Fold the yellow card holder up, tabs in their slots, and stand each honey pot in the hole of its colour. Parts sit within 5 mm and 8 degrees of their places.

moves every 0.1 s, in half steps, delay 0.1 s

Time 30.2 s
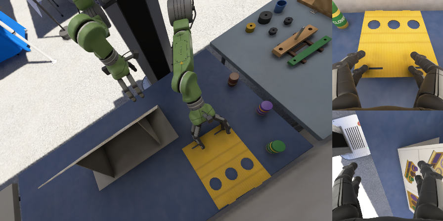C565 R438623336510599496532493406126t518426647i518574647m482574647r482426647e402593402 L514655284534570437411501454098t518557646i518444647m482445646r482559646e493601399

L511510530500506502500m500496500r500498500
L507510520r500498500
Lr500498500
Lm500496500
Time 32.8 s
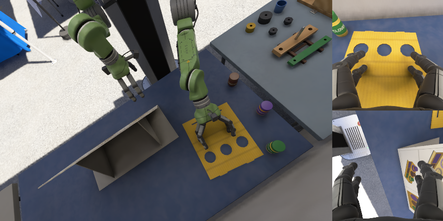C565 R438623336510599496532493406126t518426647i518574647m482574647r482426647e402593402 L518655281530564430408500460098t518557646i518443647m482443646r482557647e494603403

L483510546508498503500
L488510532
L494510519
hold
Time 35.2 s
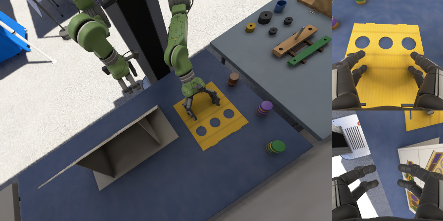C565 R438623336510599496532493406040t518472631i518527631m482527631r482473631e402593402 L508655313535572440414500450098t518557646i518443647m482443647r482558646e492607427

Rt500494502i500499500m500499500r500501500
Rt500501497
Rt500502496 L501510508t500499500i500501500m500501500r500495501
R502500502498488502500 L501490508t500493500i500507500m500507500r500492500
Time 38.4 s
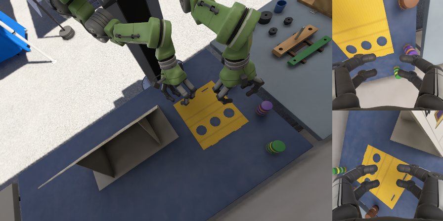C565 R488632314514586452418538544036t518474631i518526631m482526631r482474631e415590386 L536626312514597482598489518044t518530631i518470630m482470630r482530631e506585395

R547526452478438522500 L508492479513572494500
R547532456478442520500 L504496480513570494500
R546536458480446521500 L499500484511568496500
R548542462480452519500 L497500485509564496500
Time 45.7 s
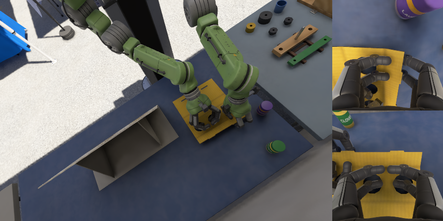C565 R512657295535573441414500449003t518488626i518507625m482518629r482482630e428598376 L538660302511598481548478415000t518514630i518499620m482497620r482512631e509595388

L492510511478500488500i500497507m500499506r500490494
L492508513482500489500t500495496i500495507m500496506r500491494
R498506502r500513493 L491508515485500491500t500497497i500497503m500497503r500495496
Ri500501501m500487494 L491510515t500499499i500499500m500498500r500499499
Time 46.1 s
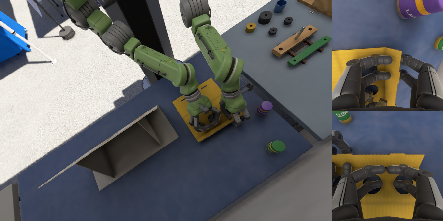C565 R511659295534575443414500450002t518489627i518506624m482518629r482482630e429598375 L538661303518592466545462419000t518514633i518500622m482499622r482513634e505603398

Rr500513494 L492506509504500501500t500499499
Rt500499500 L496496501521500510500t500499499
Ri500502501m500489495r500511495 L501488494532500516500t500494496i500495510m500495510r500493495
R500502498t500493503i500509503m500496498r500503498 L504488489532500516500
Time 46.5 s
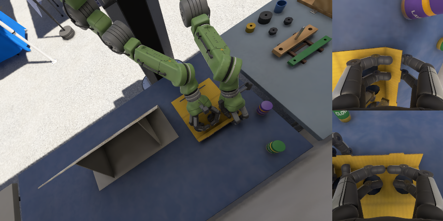C565 R511659295533575443414500449003t518489627i518507625m482519629r482482629e429598375 L537661304516594471547467418000t518515634i518500621m482500621r482515635e506602396

R498502500t500486504i500518505m500506501r500493501 L504490491522502512500i500492508
R498502502t500484504i500520504m500510501r500489501 L501492496509502506500t500489493i500499503m500501501r500486491
Rm500512502r500488502 L500494502502500502500t500482487i500508496m500509495r500477483
R499498504i500508501m500510502r500490502 Lt500478482i500517488m500516489r500470475
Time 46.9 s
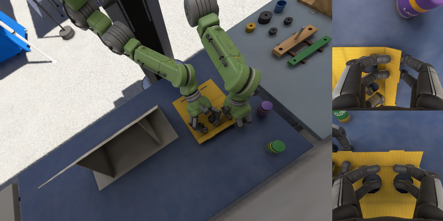C565 R511659294533575443414500450023t518479630i518518629m482520629r482480629e429598375 L538661302507599488548486413001t518515635i518498625m482498626r482514635e510591384

Rm500508501r500492501 Lt500479483r500471476
Rm500506501 Lt500480484i500516492m500515493r500473477
Rr500495501 Lt500483486i500508503m500508502r500475478
Rr500496501 Lt500484488i500504509m500504507r500476480
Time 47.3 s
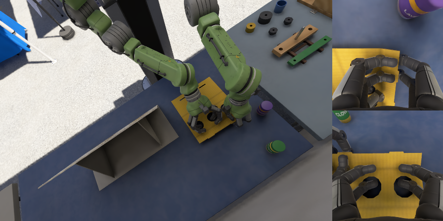C565 R511659295534575443414500449042t518471631i518529630m482529630r482471630e429598376 L538660303507599488549486414000t519506630i518510613m482509614r482505632e510591384

hold
R500502500t500506499i500496500m500497501r500502501 L498498502498500500500i500499511m500499510r500478481
R501504496502502500500t500511499i500490500m500490500r500509500 L498500500494500497500t500494492i500489514m500489513r500489488
R501506494504502503500t500512499i500488500m500489500r500511500 L498504500489500496500t500506497i500476517m500476517r500505495
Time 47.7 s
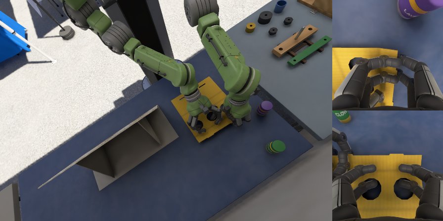C565 R511659295533575443414500450041t518472631i518529630m482531630r482470630e429598375 L538660303508599488549485414000t519504632i518515612m482514613r482503633e510592384

Rt500508500i500488500m500488500r500512500 L500506500487500494500t500512499i500470517m500472515r500513497
R500504500t500505500i500495500m500501500r500497500 L500508500487500492500t500513499i500467518m500468518r500514497
Rt500501500m500500501r500497500 L498506498487498494500t500509498i500467516m500470515r500511496
Rt500495499i500497498m500494498r500505498 L495512503487498494500t500500499i500477511m500480511r500501496
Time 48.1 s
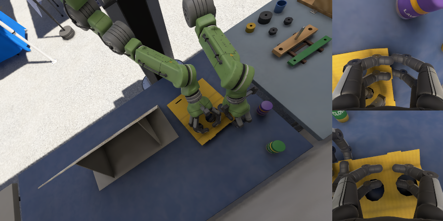C565 R511659294532577444413500450016t518484630i518516631m482524630r482479630e430597374 L538661301513597479548475416002t519514632i518496623m482494624r482515633e508596389

R500504502t500499496i500488493m500486494r500514494 L495512507483500491500i500485506m500484507r500499499
Rt500507494i500481488m500478489r500522489 L491518515484500489500t500494500i500499503m500498503r500497501
R500504500t500511493i500481487m500475486r500524486 L490522519486500489500i500504500m500503500r500497501
Rt500507496i500489493m500476488r500522488 L490524519489500492500t500496500i500505500m500504500r500496501
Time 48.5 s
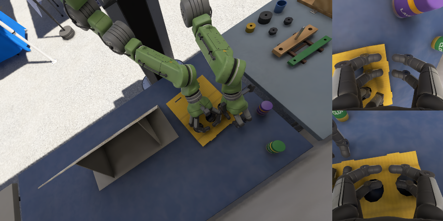C565 R511659294532577444413500450007t518484627i518506625m482522629r482481629e430598374 L538659301518593468547463420017t519514631i518481631m482484631r482516630e506601395

Rt500502499i500496499m500478489r500520489 L493524515i500504500m500502501r500496501
Rt500498501i500501502m500484493r500514493 L494522513t500501500i500499501m500497502r500499500
Rt500495503i500507505m500489497r500508497 Lt500496497i500505498m500503499r500493496
Rt500491504i500512507m500496500r500502500 Lt500491494i500511494m500509496r500486491
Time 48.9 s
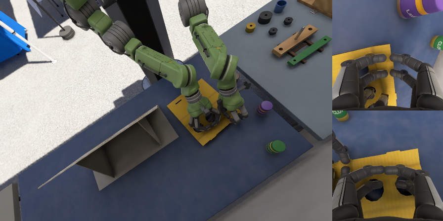C565 R511659294532577444414499450000t518487625i518501622m482521628r482483628e431598374 L537660303521591464545458421004t519511631i518491629m482494627r482512631e504605400

Rt500495502i500507504m500492498r500506498 Lt500489493i500512493m500510495r500484490
Rt500504498i500495497m500484493r500515493 L500516502t500502502i500496504m500492505r500500502
Rt500511494i500486490m500478488r500521488 Li500494505m500490506
Ri500486491m500477488 Li500493506m500489507
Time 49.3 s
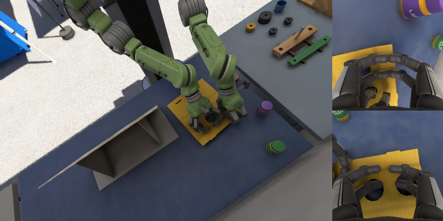C565 R511659294532577444414500450011t518482628i518508627m482522629r482482629e431598374 L536660304521591464545458421000t519507628i518494627m482497626r482509629e503605401

Rt500505497i500493495 Li500494505m500489507
Rt500500501i500499500m500481492r500516492 Li500494504m500488507
Rt500496502i500504503m500487495r500510496
Rt500493503i500509505m500493498r500504499 Li500494503m500487506
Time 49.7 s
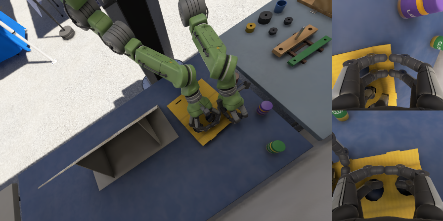C565 R511659294532577444414499450000t518488625i518501623m482522628r482483628e431598374 L537660303521591463546458422002t519509630i518491630m482494629r482510631e504605400

Rt500491504i500512506m500496500r500501501 Lm500487506
Rt500499500i500502500m500488496r500509496 L497518506t500504500i500491503m500483506r500504500
Rt500508496i500490493m500480491r500518491 L497508508t500510501i500484502m500475505r500509500
Rt500512494i500484489m500477488r500521488 L499496506504500503500t500514501i500477501m500467503r500514500
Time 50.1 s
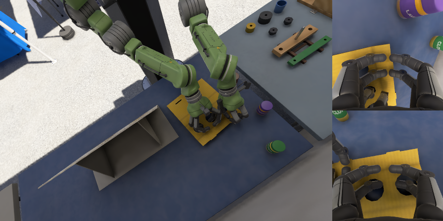C565 R511659294532577444414500450012t518481628i518509627m482522629r482482628e431598374 L537659303521591463546458422007t519512630i518488631m482491630r482511630e504605400

Rt500508496i500489493 L502484498519500510500t500513501i500477499m500467501r500513500
Rt500503499i500496498m500478489r500519490 L506478491532500516500t500508501i500490499m500475499
Rt500504501i500495501m500481493r500514496 L508480489533500518500i500502499m500488499
Rt500503502i500498503m500496503r500503504 L505484493526500515500t500501500i500507499m500509499
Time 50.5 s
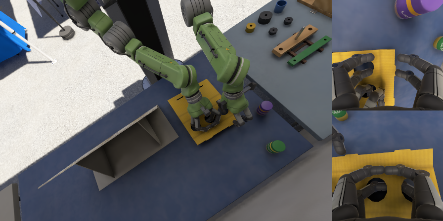C565 R512660294532577445413500450000t518488625i518501622m482508623r482495622e431598374 L537656302513597479549475416043t519526632i518467631m482458632r482525631e507598392

Rt500498505i500513508m500508508r500490509 L502490500513500508500t500500499m500516499
Rm500507506r500488508 Lm500515499
Rm500507504r500491505 Lm500509499
Rm500505503r500493503 Li500501500
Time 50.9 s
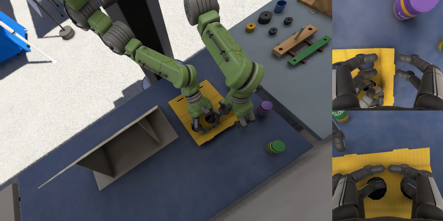C565 R512659294532576444413500450008t518487630i518511630m482512629r482488630e430598374 L538655302507599487550485415037t519526631i518473631m482471631r482526631e510590384

hold
Rt500498500i500502500m500505502r500494502 L500498500t500504500i500497500m500497500r500504500
Rt500493501i500507500m500512502r500488502 L498488500502500500500
Rt500487500i500513500m500519501r500480501 L498476500
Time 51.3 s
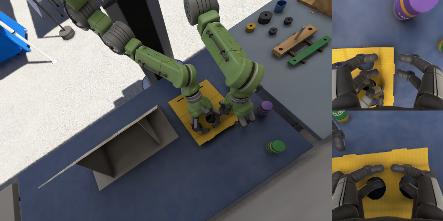C565 R512659294532576444413500450013t518485630i518515631m482514630r482485630e430598374 L538655302507599487550486414039t519528631i518472631m482472630r482527631e510590384

R496506501t500486500i500514500m500524500r500476500 L498466502504500501500
R494506501m500521500r500479500 L497464504506500503500
R494506501m500516500r500485500 L500460502504500503500
R494504501 L500462502504502503500
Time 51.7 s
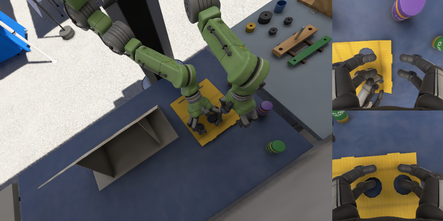C565 R511659294532576444413500450042t518471631i518528631m482535630r482464630e430598374 L537647302506599490550488414044t519530631i518470631m482470631r482530631e511587382

R494504501i500501500m500505501r500496501 L500462502506500503500
R494504501m500501501r500500501 L498462502506500503500
R494504501m500498502r500502502 L498460502504500501500
R494504501m500496502r500505502 L498466502504500501500
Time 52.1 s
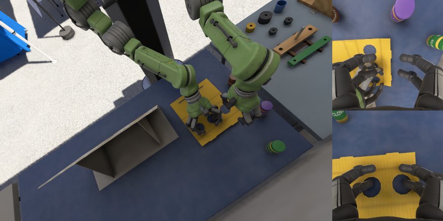C565 R511659293532576444413500450044t518470631i518530631m482540630r482459630e430598374 L537639302504600493550492414044t519530631i518470631m482470631r482530631e512582380

R494504501m500494502r500507502 L498472502504500503500
R494504501m500493501r500509501 L500482502
Rm500493500r500508500 L500492500502500500500
Rm500493500r500507500
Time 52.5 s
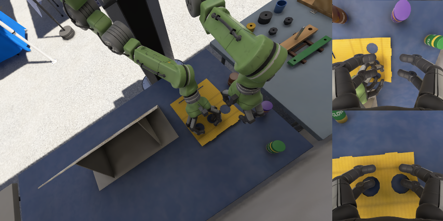C565 R510659293532576444413500450044t518470631i518530631m482535631r482465632e429598375 L537634302503600495550494414044t519530631i518470631m482470631r482530631e512579379

Rr500506500
Rm500495500r500505500
Rr500504499
Rm500498499
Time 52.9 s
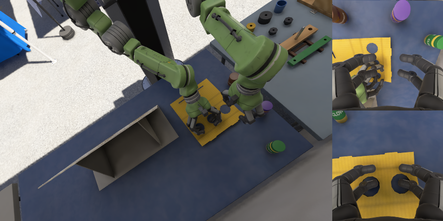C565 R510659293532576444413500450044t518470631i518530631m482529631r482471631e429598375 L537634302503600496550495413044t519530631i518470631m482470631r482530631e512578378

Rr500501499
Rr500498500 L498498502
hold
Rm500501501r500497501
Rr500497501
Rr500497501
R500502502500498500500t500506500i500495500m500495501r500504501
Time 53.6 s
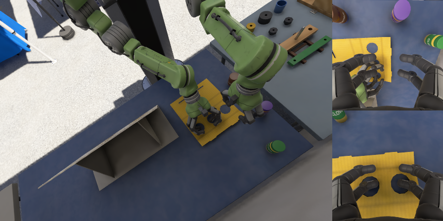C565 R510659293532576444413500450044t518470631i518530631m482528630r482472630e429598375 L537634302503600496550495413044t519530631i518470631m482470631r482530631e512578378

R505504505500492500500
R507504507500490500500t500511500i500490500m500490500r500510500
R503504507500492500500t500510500i500488500m500488500r500512500
R501504504t500508500m500495500
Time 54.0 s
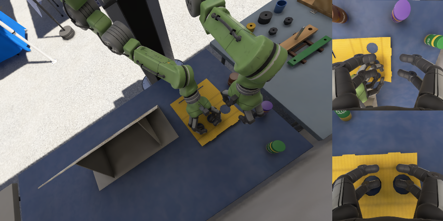C565 R511659294535576446416500446028t518479631i518523631m482522630r482478630e429598375 L537634302503600496550495413044t519530631i518470631m482470631r482530631e512578378

Rt500505500i500495500m500495500r500505500
Rt500494499i500499499m500498499r500501499
R498504502t500495498i500497497m500494497r500505497 L500500502
hold
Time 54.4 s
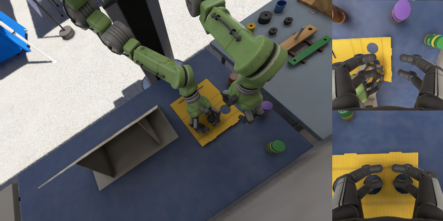C565 R512659294536576446417500445018t518482630i518516630m482519631r482482631e429598375 L537634302503600496550495413044t519530631i518470631m482470631r482530631e512578378

Rt500503499i500494498m500491497r500508497
Ri500495499m500490497r500509497
Rt500504500i500495499m500489497r500510497
R498498502496500497500m500488496r500511496
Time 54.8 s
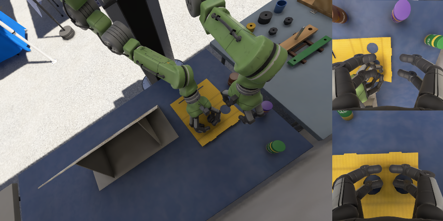C565 R511659294536576446417500445012t518482629i518510628m482518631r482482631e429598375 L537634302503600496550495413044t519530631i518470631m482470631r482530631e512578379

R497488504491500494500t500502499i500497499m500488495
R497474506485502491500t500502499i500497499m500487494r500513494
R495462507480502486500t500502499i500497499m500486493
R492456511477504484500i500497499r500514493
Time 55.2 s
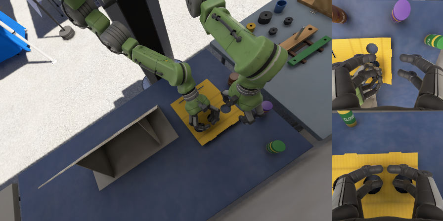C565 R511655295539570440416500446006t518485628i518507627m482518632r482482632e426599377 L537634302503600496550495413044t519530631i518470631m482470631r482530631e512578379

R492452513473506483500t500502499i500497498m500485492r500515492
R491454515472506485500m500484491r500516491
R491458517474504485500i500499499m500484492r500516492
R491466515478502488500t500499501i500501501m500486493r500514493
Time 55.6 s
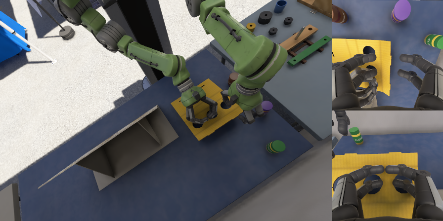C565 R510646297543555428414500448001t518487627i518504625m482518632r482482632e418602384 L537634302503600496550495413044t519530631i518470631m482470631r482530631e512578379

R494474513483502491500i500502502r500513494
R496484509489502494500t500499504i500510506m500496499r500505499
Rt500500503i500510505m500495499r500506499
R500496502m500494498r500506498
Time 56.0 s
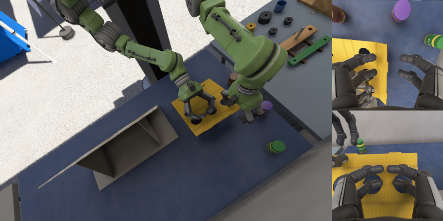C565 R508640299546542422414500450007t518486630i518508629m482518632r482482632e414604387 L537634302503600496550495413044t519530631i518470631m482470631r482530631e512578378

Rr500507497
Ri500501500m500493497
Rm500492496r500508496 L499504506
Rm500491496r500509496 L498520512504500503500
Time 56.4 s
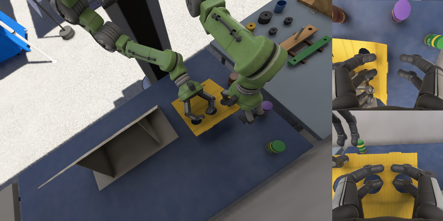C565 R508640299546542421414500450012t518486631i518514631m482518633r482482632e413604388 L537634302503600496550495413044t519530631i518470631m482470631r482530631e512578378

Rm500490495 L495534515507498505500t500499500i500504500m500504500r500496500
Rr500510495 L493532517507498505500t500498500m500505500r500495500
Rm500489494r500511495 L490524519507500505500t500494500i500505500m500505500r500495500
Rr500511494 L490512519504500503500i500505500m500505500r500495500
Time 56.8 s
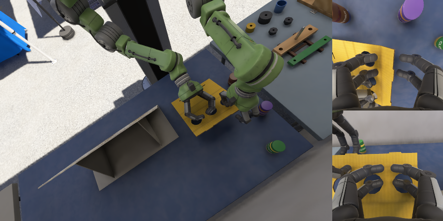C565 R508640299546542421414500450012t518486631i518514631m482518632r482482632e413604388 L536641305500600500551501414039t519529631i518473631m482474630r482526631e512580379

R500502500502500500500m500488493r500512494 L494506513498500498500i500505500m500505500r500495500
R501508496506500503500m500487493r500512493 L500508502489500494500t500497500i500504500
R503514494509500506500r500513493 L505516493485500491500i500504500m500504500r500496500
R506522491515500509500m500486492r500514492 L508526489493500495500t500497500
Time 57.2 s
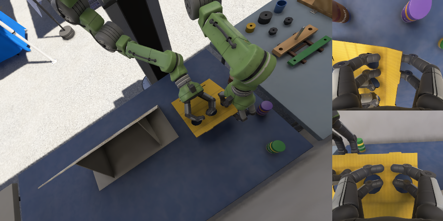C565 R509641298545545423414500450012t518486631i518514631m482518632r482482632e414604387 L535643306502600496551496414029t519523631i518479630m482479630r482521631e511583382

R508528489519500510500m500485492 L506534489500500500500t500496500i500503500m500503500r500497500
R508532489520500512500m500485491r500515492 L506536489498500500500t500496500r500501500
R506534491520500512500m500484491r500515491 L506536491494500497500t500498498i500505498m500504498r500495498
R503532492518500511500m500483490r500516491 L503534494492500497500t500494496i500512494m500512494r500487493
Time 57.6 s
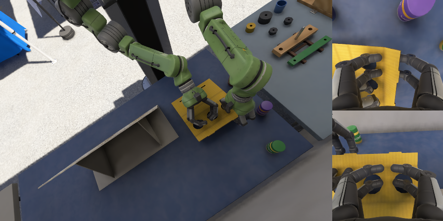C565 R510648296541558430414500450012t518486631i518514631m482518632r482482632e420602383 L537651304503600495551494414022t519520631i518482630m482482630r482520631e512585381

R503530494518500511500e529484475 L500532498491500494500t500490493i500518489m500518489r500479488
R503530496517500509500m500482489r500517490e529484477 L500532500489500494500t500490494i500516491m500516491
R503526496515500507500r500518490 L500532500487500494500t500495497i500508497m500508497r500487493
R500522498513500506500m500481488r500518489 L500528500478500488500t499499500i500500503m500501503r500492496
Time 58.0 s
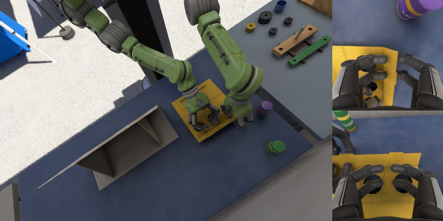C565 R511656295536570438414500450012t518486631i518514631m482518632r482482632e426599378 L537659302507599488550486415005t519514627i518493623m482493623r482513628e511590383

R500514498509500506500r500519489 L498520502474500485500t499501500i500495506m500496505r500495497
Rm500480487r500519488 L497510506484500489500t500502499i500492507m500493506r500497497
Rm500479487r500520488 Lt500502499i500490507m500491507r500498497
Lt500502499i500489507m500490507r500500497
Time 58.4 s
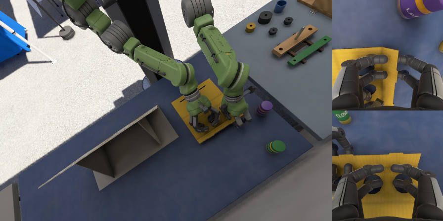C565 R511658295534574442414500450012t518486631i518514631m482518632r482482632e428598376 L538662302515596476549471418009t518518629i518492624m482492624r482515630e507598391

Rm500478486r500521487 L498504502498502500500t500502499m500490506r500501498
R500500500 Lt500502500r500501498
Rm500477485r500522486 Li500493504r500501499
hold
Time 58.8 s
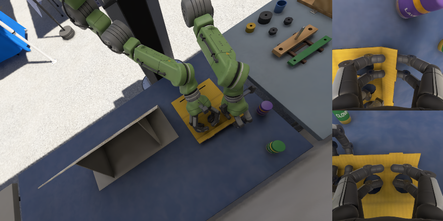C565 R511658295534574442414500450012t518486631i518514631m482518632r482482632e428598376 L538661302515596475548471417017t518521630i518488627m482487627r482518631e507598391

Rm500476484r500523485 Lt500499499i500495503m500495502r500498497
Lt500497499i500500501m500500501r500494497
Rm500475483r500524484 Lt500495498i500503499m500503499r500491495
R500502500 L497508508t500492496i500508496m500508496r500486492
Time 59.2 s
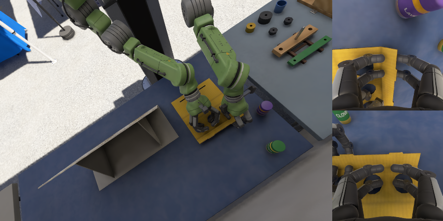C565 R511658295534574442414500450012t518486631i518514631m482518632r482482632e428598376 L538661302515596475548471417018t518521630i518487628m482487628r482518631e507598391

R500504502500500500500m500474482r500525483 L494510509494500497500t500487493i500515491m500515491r500480486
R498506502 L492512513491500496500t500488493i500515491m500515491r500479486
R498508502m500473481r500526482 L491510517492500497500t500486493i500515494m500515494r500476486
L491510515496500497500t500487494i500510500m500509500r500476486
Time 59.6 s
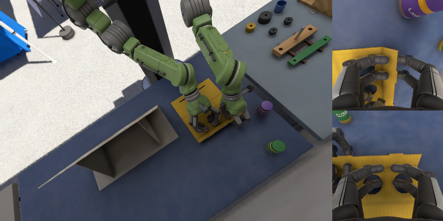C565 R511659295534574442414500449012t518486631i518514631m482518632r482482631e428598376 L537662303516595472548467419003t518515628i518496620m482497620r482514628e506600394

Rm500472480r500527482 L492510511i500507502m500505503
Rr500527482 Lt500490493i500502507m500499507r500479486
Rm500470479 Lt500489494i500502506m500500505r500481488
Rr500527482 Lt501492496i500496510m500495508r500486492
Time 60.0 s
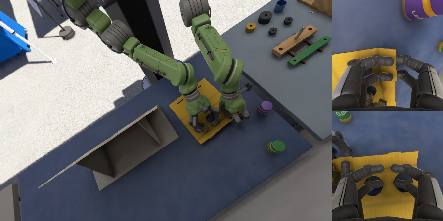C565 R511659295533574442414499449012t518486631i518514631m482519632r482483631e428598376 L537662304518594471549466420000t518512630i518503617m482503618r482513631e505601396

Rm500470478r500528482 Lt501493497i500494511m500494509r500488493
L493508505500502500500t501495497i500492511m500492509r500490494
Lt500496497i500491511m500491509r500492494
R502510498 Lt500497497i500489511m500489509r500494495
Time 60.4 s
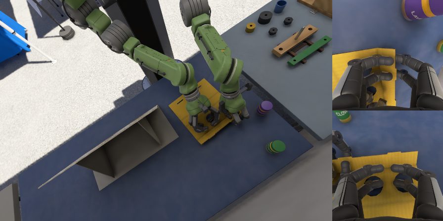C565 R511659295533574442414499449012t518486631i518514631m482519632r482483631e428598376 L537662304518594471549466420000t519512632i518503618m482503620r482513633e505601396

R502516498 Lt500498498i500488512m500489510r500495496
R500520498 L493510507502500500500i500490509m500489509r500495496
R500524498 L495510507504494503500t500501498i500487509m500487508r500498496
R500526500 L495510507509490508500t500504498i500483510m500484508r500502497
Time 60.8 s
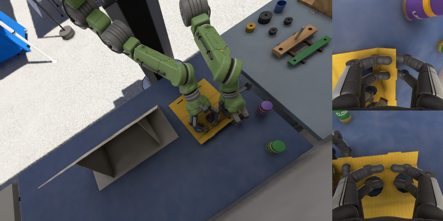C565 R511659295534574442414499449012t518486631i518514631m482520631r482483630e429598376 L537662304518594471549466420000t519514633i518499621m482498623r482515634e505601396

L495508505518490513500t500505499i500483509m500484508r500503497
R498526500r500527484 L495506505524492515500i500484508m500484507r500502497
L495504507522494514500t499502499i500486507m500486506r500502497e515472462
Rr500527485 L495502507518498513500i500489505m500489504e514476468
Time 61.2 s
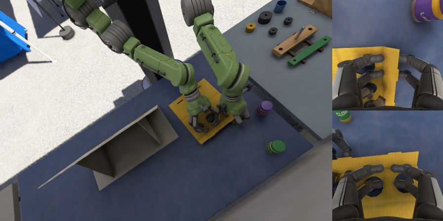C565 R511659295534574442414499449012t518486631i518514631m482520630r482483629e429598375 L536662305511598485557481420020t519520632i518484629m482484629r482520632e508596389

L494502509516500513500t499500498i500491504m500491504r500499498e513474472
Rm500468480r500527486 L494500509514500511500t500499498r500498498e510478477
L494500511509500506500t500497498r500496498
Rm500468481 L492500511506500503500i500498501m500498500r500498498
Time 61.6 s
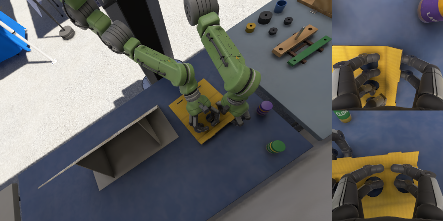C565 R511659295534574442414499449012t518486631i518514631m482520630r482483629e429598376 L535662307503600496559495419030t518522631i518477632m482477632r482523631e511590383

Rr500527487 L492500511t501494498i500507497m500507497r500493497
L492500509t501490496i500515492m500514493r500487494
Rr500527488 Lt500486493i500520489m500520489r500480490
Rm500468481 L496496501t500487493i500517490m500517490r500479489
